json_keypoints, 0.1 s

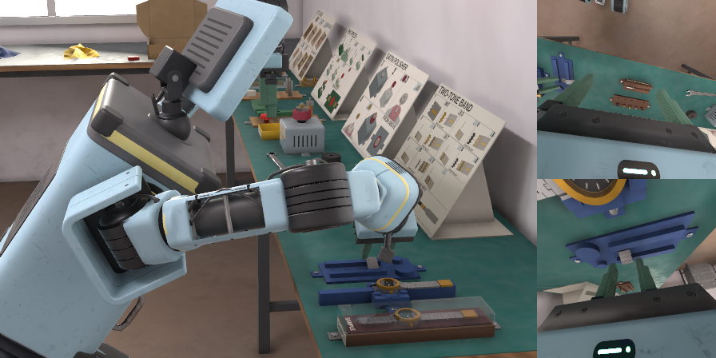R 549 -64 49, 0 60 -80, -100 1 1, 32. L 371 222 287, 0 0 -100, 0 100 0, 110. Base. Camera 145 -1510 693, 12 94 -31, 99 -13 0
{"right": {"points": [548.4, -136.4, 145.0, 574.8, -64.4, 49.1, 522.4, -63.9, 49.4]}, "left": {"points": [370.6, 221.6, 407.3, 370.6, 286.5, 287.3, 370.7, 156.5, 287.3]}, "base": [0.0, 0.0, 0.000]}

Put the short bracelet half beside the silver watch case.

{"right": {"points": [548.5, -122.2, 127.1, 574.7, -50.2, 31.1, 522.4, -49.7, 31.4]}, "left": {"points": [371.0, 221.9, 407.0, 370.9, 286.8, 287.0, 371.0, 156.8, 287.0]}}
